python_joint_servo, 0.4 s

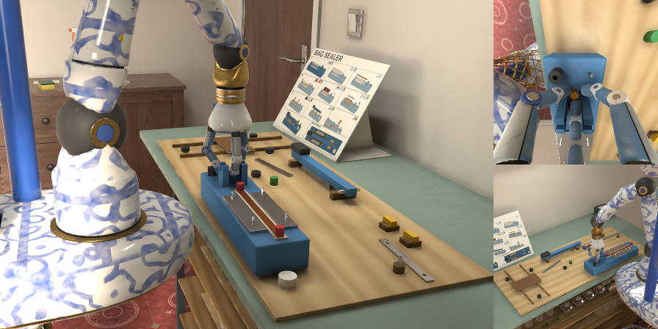R joints -18 10 12 131 -3 39 62, 344 156 90, -1 0 -100, 86 -50 -1, 21, tips 0 -18 146, 16 9 147, -16 9 146. Torso joints 526. Base. Camera 13 -872 470, 32 89 -32, 94 -33 2
arm.servo_j([-0.310, 0.179, 0.204, 2.291, -0.052, 0.683, 1.077])
arm.gripper.move(0.021)
arm.move_thumb(0.000, -0.018, 0.146)
arm.move_index(0.016, 0.009, 0.147)
arm.move_middle(-0.016, 0.009, 0.146)
torso.move(0.526)
base.move(0.000, 0.000, 0.000)

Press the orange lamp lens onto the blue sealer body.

arm.servo_j([-0.308, 0.147, 0.208, 2.280, -0.040, 0.725, 1.070])
arm.gripper.move(0.012)
arm.move_thumb(0.000, -0.014, 0.146)
arm.move_index(0.012, 0.007, 0.147)
arm.move_middle(-0.012, 0.007, 0.146)
